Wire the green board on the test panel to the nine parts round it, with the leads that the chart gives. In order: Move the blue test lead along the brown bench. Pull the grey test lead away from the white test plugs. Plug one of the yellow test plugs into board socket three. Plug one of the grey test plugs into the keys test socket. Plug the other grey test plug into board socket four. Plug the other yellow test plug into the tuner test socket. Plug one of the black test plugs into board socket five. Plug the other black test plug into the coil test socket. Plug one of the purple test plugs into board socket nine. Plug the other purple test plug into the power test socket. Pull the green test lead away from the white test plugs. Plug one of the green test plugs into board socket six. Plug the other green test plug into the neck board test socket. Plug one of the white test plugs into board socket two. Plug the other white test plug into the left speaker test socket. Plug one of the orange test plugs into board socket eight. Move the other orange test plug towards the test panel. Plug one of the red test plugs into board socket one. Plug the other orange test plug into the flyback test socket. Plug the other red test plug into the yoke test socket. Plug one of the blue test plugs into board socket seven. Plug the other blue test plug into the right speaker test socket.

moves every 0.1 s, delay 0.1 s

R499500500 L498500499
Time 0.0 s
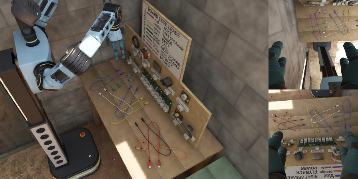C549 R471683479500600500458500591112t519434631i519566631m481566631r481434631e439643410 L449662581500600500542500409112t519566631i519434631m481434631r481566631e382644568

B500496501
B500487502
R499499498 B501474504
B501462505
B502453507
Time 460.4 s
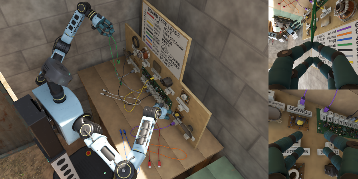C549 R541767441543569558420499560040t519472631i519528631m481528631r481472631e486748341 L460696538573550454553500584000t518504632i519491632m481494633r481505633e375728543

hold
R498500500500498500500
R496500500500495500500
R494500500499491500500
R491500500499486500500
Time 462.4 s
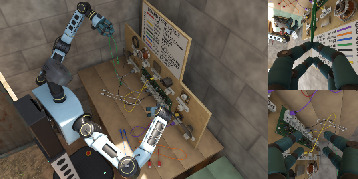C549 R527768442488574566401500483040t519472631i519528631m481528631r481472631e490745345 L460696538573550454553500585000t518504632i519491632m481494633r481505633e375728543

hold
hold
hold
hold
hold
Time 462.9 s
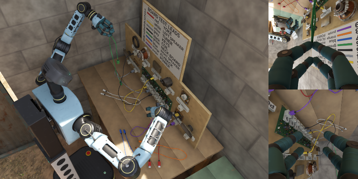C549 R526768442488574566401500483040t519472631i519528631m481528631r481472631e490745345 L460696538573550454553500584000t518504632i519491632m481494633r481505633e375728543

hold
hold
hold
hold
hold
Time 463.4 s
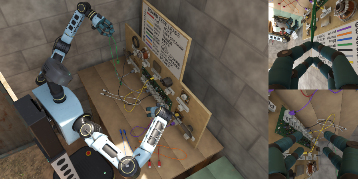C549 R526768442488574566401500483040t519472631i519528631m481528631r481472631e490745345 L460696538573550454553500584000t518504632i519491632m481494633r481505633e375728543

hold
hold
hold
hold
hold
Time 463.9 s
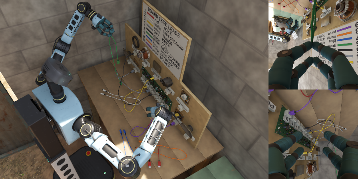C549 R526768442488574566401500483040t519472631i519528631m481528631r481472631e490745345 L460696538573550454553500584000t518504632i519491632m481494633r481505633e375728543

hold
hold
hold
hold
hold
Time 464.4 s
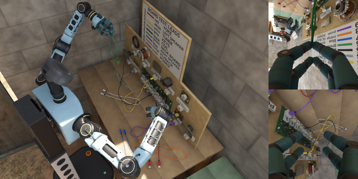C549 R526768442488574566401500483040t519472631i519528631m481528631r481472631e490745345 L460696538573550454553500584000t518504632i519491632m481494633r481505633e375728543

hold
R494502502501499500500t500492500i500508500m500508500r500492500
R488506506502498500500t500489500i500511500m500511500r500489500
R477512512503497500500
R467518518504495501500
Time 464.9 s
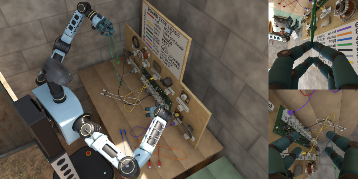C549 R525769443487573567402500482055t519464631i519535631m481535631r481465631e490745345 L460696538573550454553500584000t518504632i519491632m481494633r481505633e375728543

R456524524506494501500
R449529528507493502500
R447529528508492502500
R451527526507493502500
R461521520506494502500
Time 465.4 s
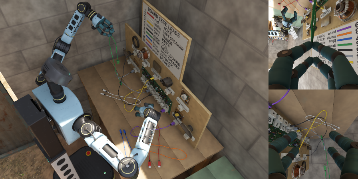C549 R508779453481568571404500474061t519461631i519538631m481539631r481461631e489747344 L460696538573550454553500584000t518504632i519491632m481494633r481505633e375728543

R472515514
R483508508
hold
R495501501501499500500
hold
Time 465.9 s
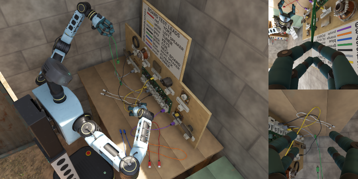C549 R499784458477565573405500470061t519461631i519538631m481539631r481461631e490747345 L460696538573550454553500584000t518504632i519491632m481494633r481505633e375728543

hold
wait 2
R500500499 L498498499
Re501496501 L498495499e499493500
Re501492502 L498490499e499489500
R499500500e502487502 L499486500e499485500
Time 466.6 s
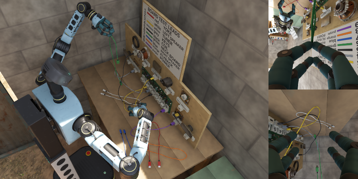C549 R499784458476564573405500469061t519461631i519538631m481539631r481461631e490747345 L460696538573550454554500584000t518504632i519491632m481494633r481505633e375727543

Re502483502 L499482500e500482500
Re502479503 L499479500e501479500
Re503476503 L499476500e501476500
Re503474504 L498474499e501474500
Re504473504 L498472499e501472500
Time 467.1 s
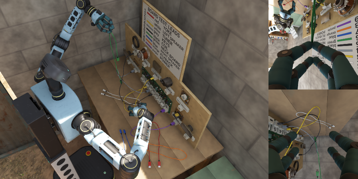C549 R499784458476564573405500469061t519461631i519538631m481539631r481461631e490740345 L460690538573550454554500584000t518504632i519491632m481494633r481505633e375720543

Re505472505 L498471499e501471500
Re505472506 L498471499e501471500
Re506472507 L499472500e501471500
Re506473507 L499473500t500492496i500513494m500515493r500485493e501473500
Re506475507 L499475500t500491495i500515493m500517492r500484492e501475500
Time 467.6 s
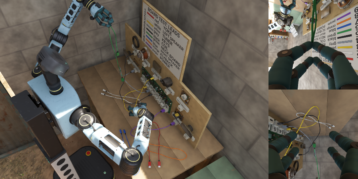C549 R499784458476564573405500469061t519461631i519538631m481539631r481461631e492730347 L460679538573550454554500584000t518504632i519491632m481494633r481505633e375709543

R499499499e506478507 L498478499t500490495i500516493m500518491r500482491e501478500
Re505482506 L498482499t500489494i500518491m500520489r500480489e501482500
R499498499 L498486499t500488494i500519491m500521489r500479489e501486500
L498490499t500487493i500520490m500522488r500478488
hold
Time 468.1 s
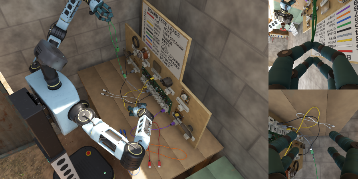C549 R499784458476564573405500469061t519461631i519538631m481539631r481461631e493721349 L460670538573550454553500584000t518504632i519492632m481495633r481505633e375701544

hold
hold
hold
hold
hold
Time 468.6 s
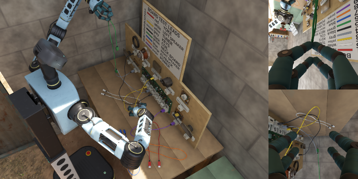C549 R499784458476564573405500469061t519461631i519538631m481539631r481461631e494721349 L460669538573550454553500584000t518504632i519492632m481495633r481505633e375700543

hold
hold
hold
hold
hold
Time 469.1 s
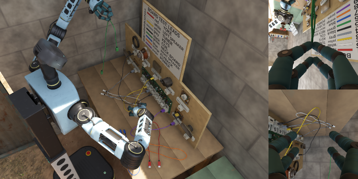C549 R499784458476564573405500469061t519461631i519538631m481539631r481461631e494721349 L460669538573550454553500584000t518504632i519492632m481495633r481505633e375700543

hold
hold
hold
hold
hold
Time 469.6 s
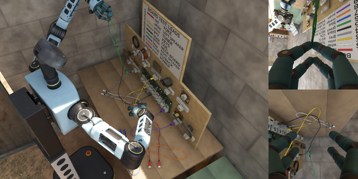C549 R499784458476564573405500469061t519461631i519538631m481539631r481461631e494721349 L460669538573550454553500584000t518504632i519492632m481495633r481505633e375700543

hold
hold
hold
hold
hold
